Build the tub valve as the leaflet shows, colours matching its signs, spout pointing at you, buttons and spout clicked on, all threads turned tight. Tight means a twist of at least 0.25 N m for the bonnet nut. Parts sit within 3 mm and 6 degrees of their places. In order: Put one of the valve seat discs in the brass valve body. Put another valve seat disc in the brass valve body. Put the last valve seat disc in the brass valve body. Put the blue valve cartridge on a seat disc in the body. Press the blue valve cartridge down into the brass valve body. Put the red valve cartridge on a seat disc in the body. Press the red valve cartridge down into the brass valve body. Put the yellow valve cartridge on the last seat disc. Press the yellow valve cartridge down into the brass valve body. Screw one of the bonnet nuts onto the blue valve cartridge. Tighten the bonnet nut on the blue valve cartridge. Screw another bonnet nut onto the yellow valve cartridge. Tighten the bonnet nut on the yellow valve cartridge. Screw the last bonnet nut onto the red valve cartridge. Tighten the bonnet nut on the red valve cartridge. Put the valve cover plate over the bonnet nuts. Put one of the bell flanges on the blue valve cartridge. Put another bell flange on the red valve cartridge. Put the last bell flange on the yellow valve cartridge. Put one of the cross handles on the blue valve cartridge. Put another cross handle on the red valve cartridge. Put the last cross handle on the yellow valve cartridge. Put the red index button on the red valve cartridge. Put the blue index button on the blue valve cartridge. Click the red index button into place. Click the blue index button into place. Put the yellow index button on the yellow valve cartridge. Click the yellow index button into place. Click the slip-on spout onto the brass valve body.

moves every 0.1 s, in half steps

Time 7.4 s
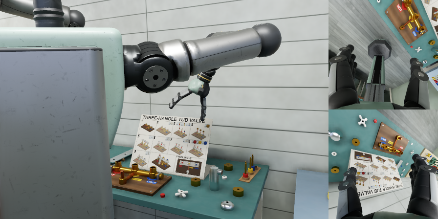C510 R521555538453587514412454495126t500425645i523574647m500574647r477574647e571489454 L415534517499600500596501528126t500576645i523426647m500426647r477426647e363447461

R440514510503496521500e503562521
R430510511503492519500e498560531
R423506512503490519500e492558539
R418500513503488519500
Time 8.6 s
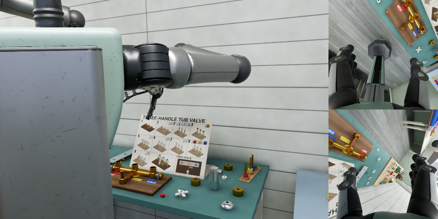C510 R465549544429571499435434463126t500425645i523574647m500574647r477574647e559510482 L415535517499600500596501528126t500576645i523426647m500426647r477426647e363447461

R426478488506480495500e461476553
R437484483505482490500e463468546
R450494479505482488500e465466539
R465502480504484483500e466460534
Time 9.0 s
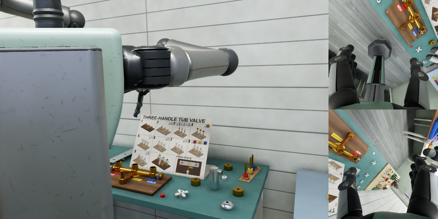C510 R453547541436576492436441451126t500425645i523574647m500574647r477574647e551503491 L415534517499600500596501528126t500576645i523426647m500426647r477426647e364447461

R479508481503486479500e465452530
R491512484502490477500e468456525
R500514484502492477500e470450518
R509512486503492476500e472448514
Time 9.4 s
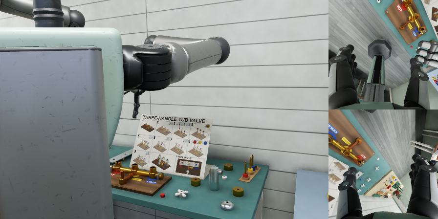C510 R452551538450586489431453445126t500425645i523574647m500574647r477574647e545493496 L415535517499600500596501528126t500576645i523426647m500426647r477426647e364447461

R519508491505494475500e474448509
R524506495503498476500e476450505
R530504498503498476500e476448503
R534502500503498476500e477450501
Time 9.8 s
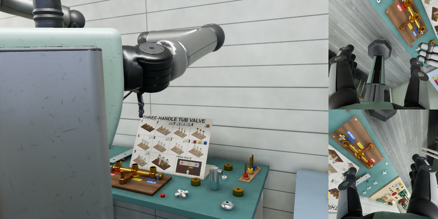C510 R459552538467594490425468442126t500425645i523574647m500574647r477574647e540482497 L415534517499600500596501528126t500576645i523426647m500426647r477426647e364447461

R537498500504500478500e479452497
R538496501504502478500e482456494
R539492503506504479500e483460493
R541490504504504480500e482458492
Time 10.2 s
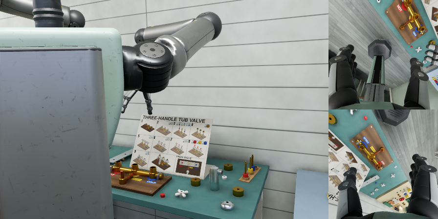C510 R468551539482598494420482443126t500425645i523574647m500574647r477574647e537472495 L415534517499600500596501528126t500576645i523426647m500426647r477426647e364447461

R539488503504504483500e485460489
R538488501505504485500e488466489
R537488503505504485500e486470491
R534488502504504486500e486474493
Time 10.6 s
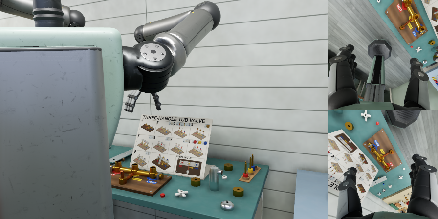C510 R477549541493600498417493445126t500425645i523574647m500574647r477574647e536465492 L415535517499600500596501528126t500576645i523426647m500426647r477426647e364447461

R530488501504506489500e489478494
R524488500502504490500e491480492
R520490499502502493500e490484495
R516492500502502493500e492488497
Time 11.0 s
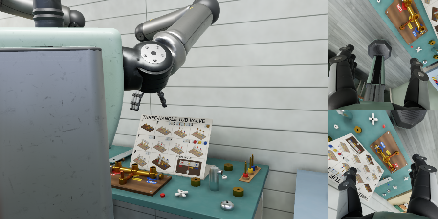C510 R482547541499600500415499447126t500425645i523574647m500574647r477574647e535460489 L415534517499600500596501528126t500576645i523426647m500426647r477426647e364447461

R511494498e494492500
R506494498500502497500
hold
hold
hold
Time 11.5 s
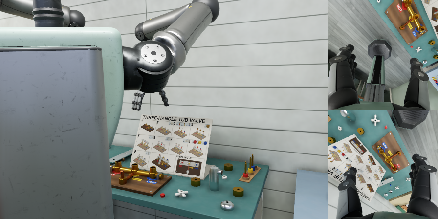C510 R484547541501600500414500448126t500425645i523574647m500574647r477574647e534459489 L415535517499600500596501528126t500576645i523426647m500426647r477426647e364447462

hold
hold
R498496494
R496496493
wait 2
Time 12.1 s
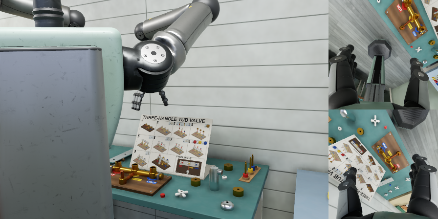C510 R483546541501600500414501448126t500425645i523574647m500574647r477574647e534459489 L415534517499600500596501528126t500576645i523426647m500426647r477426647e364447462

hold
B501500499
B505501495
B511502487
B518504480
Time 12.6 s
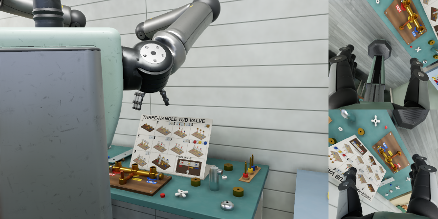C510 R485546541500600500413501450126t500425645i523574647m500574647r477574647e535459489 L416534519499600500596501526126t500576645i523426647m500426647r477426647e364447465

B525505473
B532506466
B537506459
B542507454
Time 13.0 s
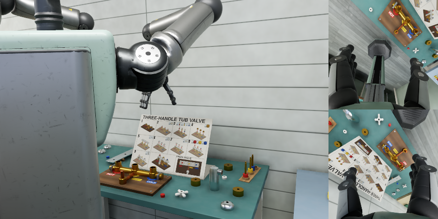C510 R493546549501600500409501459126t500425645i523574647m500574647r477574647e537459491 L423535533499600500599501517126t500576645i523426647m500426647r477426647e365447484

B545507450
B549508446
B553508442
B554508440
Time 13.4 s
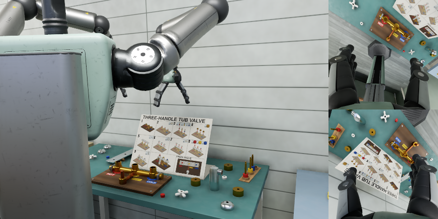C510 R509546557501600500403501474126t500425645i523574647m500574647r477574647e543459493 L437534553499600500600501500126t500576645i523426647m500426647r477426647e372447514

B555508440
B555509440
B555509440
B554508439
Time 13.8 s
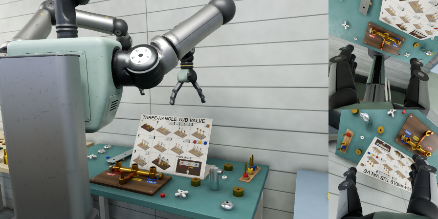C510 R527547564500600500400500492126t500425645i523574647m500574647r477574647e549459494 L456535573499600500598501482126t500576645i523426647m500426647r477426647e385447546

B552508442
B549508446
B544508452
B540507455
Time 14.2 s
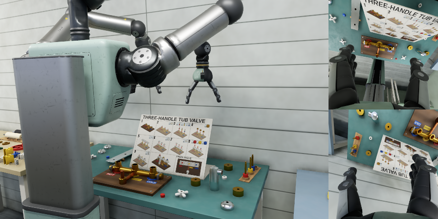C510 R545547567500600500400500509126t500425645i523574647m500574647r477574647e555459494 L476535588499600500594501466126t500576645i523426647m500426647r477426647e402447573

B535506461
B530505467
B524504474
B517503481
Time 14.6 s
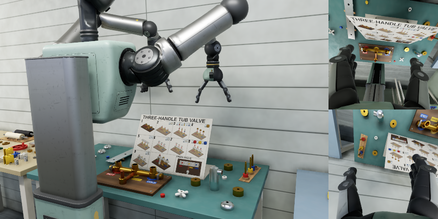C510 R556547567500600500402500519126t500425645i523574647m500574647r477574647e559459493 L490534595499600500590501457126t500576645i523426647m500426647r477426647e414447588

B510502488
hold
hold
hold
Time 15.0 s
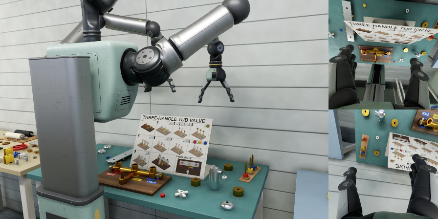C510 R558546566500600500402500521126t500425645i523574647m500574647r477574647e560459493 L492534596499600501589501455126t500576645i523426647m500426647r477426647e416447591

hold
hold
hold
Ri500503499r500503499
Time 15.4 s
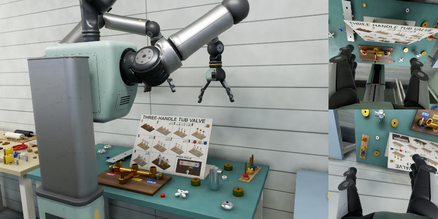C510 R558547566500600500402500521126t500425645i523574647m500574647r477574647e559459494 L492535596499600500589501455126t500576645i523426647m500426647r477426647e417447591

Ri500511495r500511495
Ri500517491r500517491
Ri500521487r500521487
Ri500516489r500516489 L496498498
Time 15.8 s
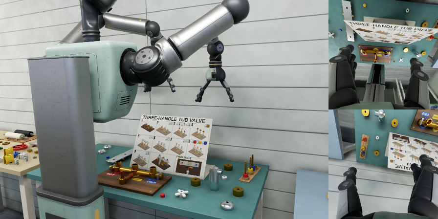C510 R558546566500600500402500521126t500425645i523589639m500574647r477589639e560459494 L492534596499600501589501455126t500576645i523426647m500426647r477426647e417447591

R497498500i500511492r500511492
Ri500507495r500507495
hold
Ri500502498r500502498
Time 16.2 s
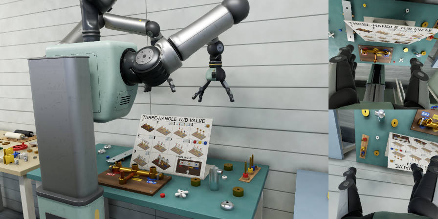C510 R558546566500600500402500521126t500424645i523602630m500574647r477602630e559459494 L492534596499600501589501455126t500576645i523426647m500426647r477426647e417447591

Li500498499r500498499
Ri500501499r500501499 Li500490495r500490495
Ri500502498r500502498 Li500486493r500486493
Li500480489r500480489
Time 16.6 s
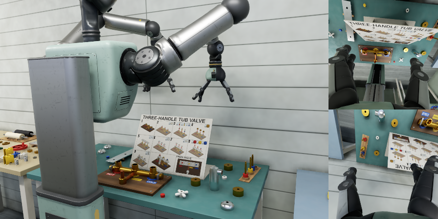C510 R558546566500600500402500521126t500424645i523600632m500574647r477600632e559459494 L492534596499600501589501455126t500576645i523418643m500426647r477418643e417447591

Ri500504496r500504496 Li500485491r500485491
Ri500504496r500504496 Li500487491r500487491
Li500491493r500491493
hold
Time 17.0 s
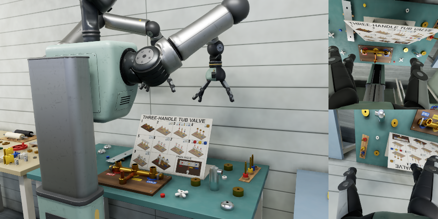C510 R558546566500600500402500521126t500424645i523599632m500574647r477599632e559459494 L492534596499600501589501455126t500576645i523400632m500426647r477400632e417447591

Ri500503497r500503497
R495510497500492500500t500504500m500496500 L487508501500496500500t500496500m500504500
R492528494500478500500t500507500m500493500 L474524504500488500500t500493500m500508500
R492542491500470500500t500510500m500490500 L457542505500478500500t500490500m500510500
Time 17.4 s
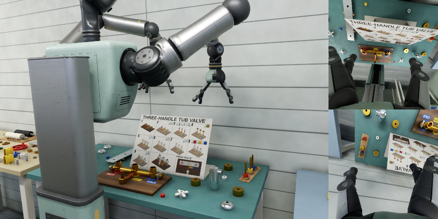C510 R558550566500600500401500513124t500428645i523599633m500569647r477599633e560460494 L490537596499600501591501459124t500572645i523398630m500430647r477398630e415448593

R491546492502466499500t500510500m500490500 L446556507497472500500t500489500m500510500
R491550492502464499500t500509500m500490500 L434564507497466500500t500491500m500510500
R489550491500462500500t500508499m500490499e515530508 L426570503498462501500t500492500m500510500
R491550489499464498500t500506499m500489499e519540507 L422572499498462501500t500494500m500511500
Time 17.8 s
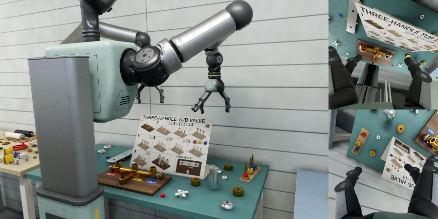C510 R557561564501600500401500486100t500439646i523599633m500557647r477599633e563465494 L477551598499600499598501482100t500561646i523398630m500443647r477398630e405455604

R492548491502464499500t500506500m500489500e520544504 L424572495498462501500t500494500m500511500
R494546490500464500500t500507500m500489498e515536505 L424572492498462501500t500494499m500511498
R492544491500464500500t500508500m500489494e512532508 L424570489498462501500t500493499m500511493
R493546492498464501500t500509500m500489489e514536509 L420570487498462501500t500492499m500511489
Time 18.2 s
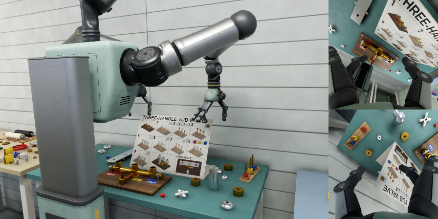C510 R556571562501600500408501460079t500446645i523599633m500542644r477599633e567473494 L461567596499600498599501510079t500554645i523398630m500457644r477398630e394465612

R495544494500464503500t500509499m500490486e511534509 L419568483497462503500t500491499m500511486
R495542494500464503500t500509496m500490490e509530508 L419566480497460503500t500491496m500510490
R495540494498464501500t500509493m500490495e509532511 L421564479498460501500t500491493m500510495
R499540493498464501500t500509490m500496499e508530512 L420564474500462503500t500491490m500503498
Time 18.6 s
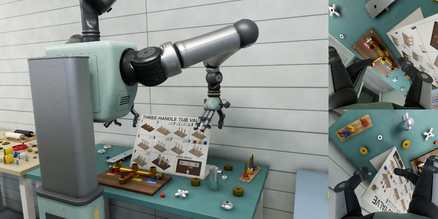C510 R555581561499600498423498437055t500457642i523599633m500529631r477599633e569481496 L444582592499600496592503539055t500544642i523398630m500471631r477398630e383475618

R499540493498464501500t500509487m500496499e505526515 L421564473498462504500t500490487m500503499
R502538493498464501500t500509490e506530510 L421562470497462503500t500490490m500502500
R503538492497464503500t500509494m500498500e505528512 L420560469498462501500t500491494
R506536492498464501500t500505499 L421558467500462503500t500496500m500501500e443570510
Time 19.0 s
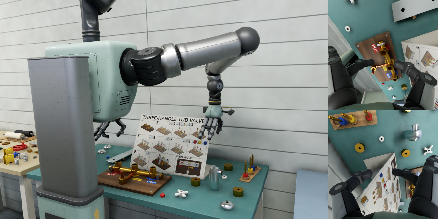C510 R556590560498600496443496418039t500469629i523599633m500526630r477599633e570487497 L427596586498600494577505563039t500531629i523398630m500474631r477398630e373485621

R508536491498464501500t500497504i500503497m500495499r500503497 L419560464498462504500t500503504i500501500m500505498r500501500e429592506
R509534492498466501500t500495502i500504496m500499500r500504496e504528510 L422556465498464504500t500505502i500499499m500501500r500499499e426586498
R509536489497464500500t500499499e505532509 L420556463500462503500t500500499e429576488
R512536487497462500500t500502498e504528507 L421558460500460503500e419576477
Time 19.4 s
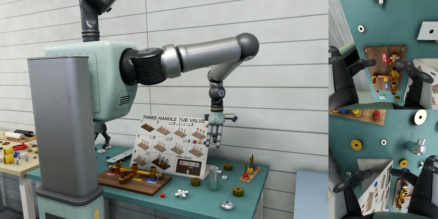C510 R558598558499600493467493406039t500467631i523598633m500524630r477598633e571492499 L410609578498600493556507583039t500533631i523400631m500476630r477400631e358504620

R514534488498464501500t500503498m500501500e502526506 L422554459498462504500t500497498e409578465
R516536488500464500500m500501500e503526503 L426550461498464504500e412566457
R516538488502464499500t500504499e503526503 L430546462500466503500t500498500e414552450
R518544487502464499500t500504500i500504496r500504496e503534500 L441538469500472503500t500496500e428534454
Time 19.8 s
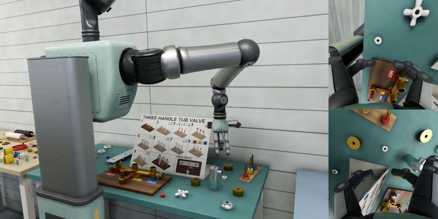C510 R562606556500600492495492400037t500470629i523598633m500525631r477598633e572497499 L394620570498600491531509595037t500530629i523399631m500476631r477399631e338518611

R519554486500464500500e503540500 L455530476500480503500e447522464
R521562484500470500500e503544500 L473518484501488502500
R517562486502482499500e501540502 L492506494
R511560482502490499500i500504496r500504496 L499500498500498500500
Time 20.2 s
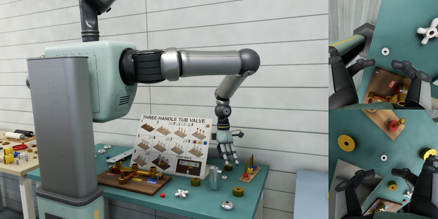C510 R566620553502600492516492402034t500473629i523598633m500525631r477598633e572506498 L388625566497600491521509597034t500527629i523399631m500476631r477399630e331521605

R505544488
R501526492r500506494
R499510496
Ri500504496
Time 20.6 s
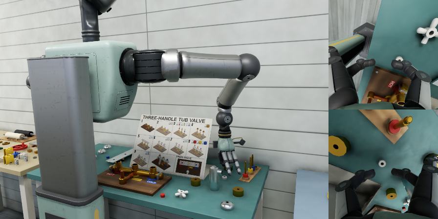C510 R567626551502600493518493402034t500473629i523598633m500525631r477599633e572509498 L388625566497600491520509597033t500527629i523399631m500476631r477399630e331521605

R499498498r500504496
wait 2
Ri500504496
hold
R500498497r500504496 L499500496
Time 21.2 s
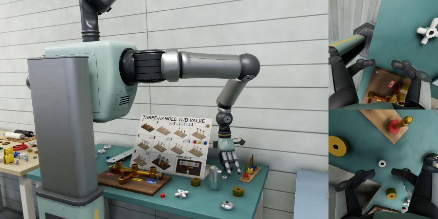C510 R567626552502600493518493402034t500474629i523597634m500525631r477598633e572509498 L388625566497600491520509597033t500527629i523399631m500476631r477399630e331521605

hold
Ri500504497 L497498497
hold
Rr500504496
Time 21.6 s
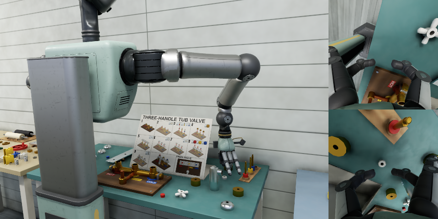C510 R567626551502600493518493402034t500474629i523598633m500525631r477598633e572509498 L388625566497600491520509597033t500527629i523399631m500476631r477399630e330521605

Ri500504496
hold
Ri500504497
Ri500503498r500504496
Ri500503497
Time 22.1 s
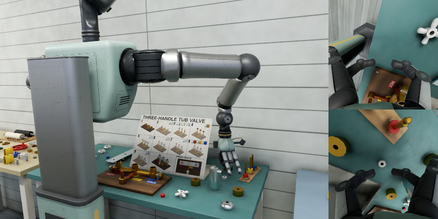C510 R567626551502600493518493402034t500474629i523602630m500525631r477598633e572509498 L388625566497600491520509597033t500527629i523399631m500476631r477399630e330521605

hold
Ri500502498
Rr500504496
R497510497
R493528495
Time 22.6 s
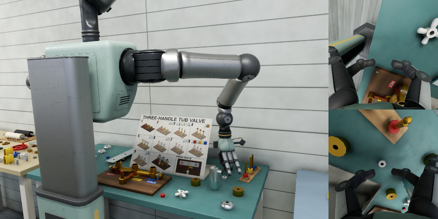C510 R567627551502600493518493402034t500474629i523601631m500525631r477598634e572510498 L388625566497600491520509597033t500527629i523399631m500476631r477399630e331521605

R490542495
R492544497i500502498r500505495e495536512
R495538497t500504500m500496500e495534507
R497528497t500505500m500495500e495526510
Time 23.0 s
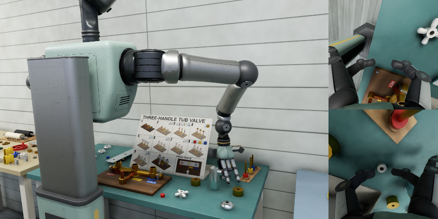C510 R566636551502600492518492402033t500474629i523601631m500524631r477598633e571516500 L388625566497600491521509597033t500527629i523399631m500476631r477399630e330521605

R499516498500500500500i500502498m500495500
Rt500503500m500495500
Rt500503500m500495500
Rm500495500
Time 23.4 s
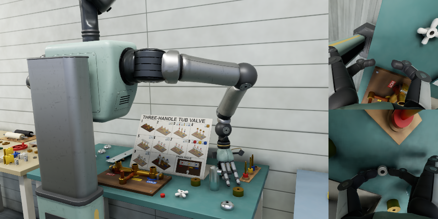C510 R566639551502600492518492402022t500478629i523600632m500518631r477598633e571517501 L388625566497600491520509597033t500527629i523399631m500476631r477399630e331521605

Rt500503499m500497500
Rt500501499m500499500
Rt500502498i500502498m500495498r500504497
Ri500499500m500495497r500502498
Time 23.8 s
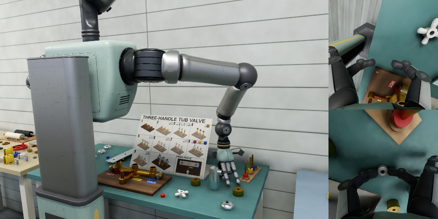C510 R566639551502600492518492402019t500480629i523600632m500516631r477598633e571517501 L388625566497600491521509597033t500527629i523399631m500476631r477399630e331521605

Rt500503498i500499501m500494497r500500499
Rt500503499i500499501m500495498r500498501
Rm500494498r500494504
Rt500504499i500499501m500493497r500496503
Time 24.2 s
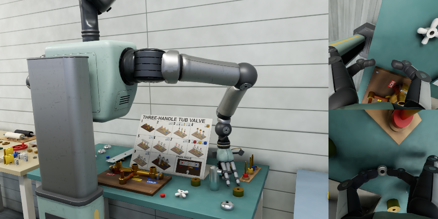C510 R566639551502600492518492402018t500480629i523597634m500515630r477596634e571517501 L388625566497600491521509597033t500527629i523399631m500476631r477399630e331521605

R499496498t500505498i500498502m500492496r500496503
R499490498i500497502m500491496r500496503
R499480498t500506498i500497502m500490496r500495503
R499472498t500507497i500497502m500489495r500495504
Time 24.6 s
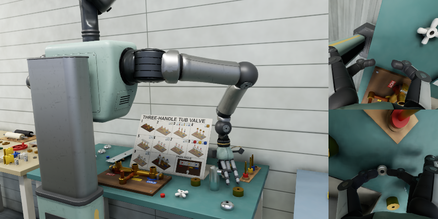C510 R566636551502600492518492402017t500480629i523594636m500515631r477591638e571516500 L388625566497600491520509597033t500527629i523399631m500476631r477399630e331521605

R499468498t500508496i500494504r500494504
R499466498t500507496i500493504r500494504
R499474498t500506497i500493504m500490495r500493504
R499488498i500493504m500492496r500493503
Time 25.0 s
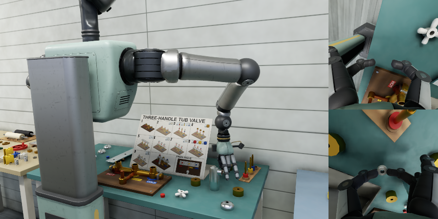C510 R565630550502600492518492402017t500480629i523586641m500515631r477584642e572513498 L388625566497600491521509597033t500527629i523399631m500476631r477399630e331521605

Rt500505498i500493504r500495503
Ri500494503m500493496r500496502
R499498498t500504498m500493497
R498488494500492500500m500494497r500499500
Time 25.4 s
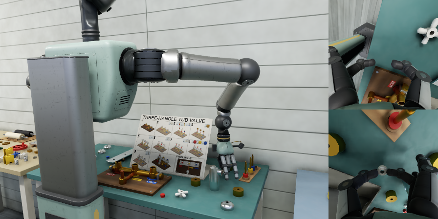C510 R565630550502600492518492402017t500480629i523580644m500514631r477579645e572513498 L388625566497600491520509597033t500527629i523399631m500476631r477399630e331521605

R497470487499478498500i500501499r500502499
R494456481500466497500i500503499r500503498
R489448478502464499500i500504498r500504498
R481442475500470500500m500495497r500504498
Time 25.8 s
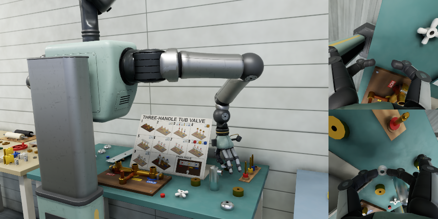C510 R564621546505600493540492409017t500480629i523583643m500514631r477582643e573509492 L388625566497600491521509597033t500527629i523399631m500476631r477399630e331521605

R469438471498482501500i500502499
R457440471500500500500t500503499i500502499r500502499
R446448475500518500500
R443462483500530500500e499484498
